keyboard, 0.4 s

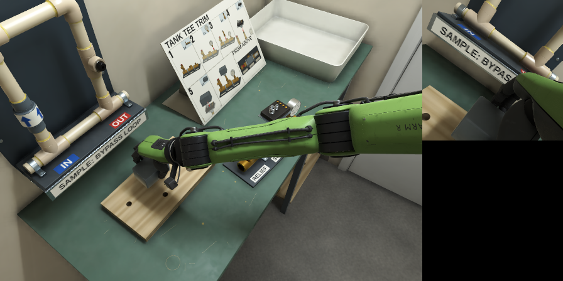R -168 675 473, -20 97 13, -81 -24 54, 52, tips 15 14 125, 24 81 125, 6 79 125, -10 42 57. Base. Camera 773, -1 77 64, 100 1 0

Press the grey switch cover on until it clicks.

> a6 r86 s60 i5 q9 j4 x15
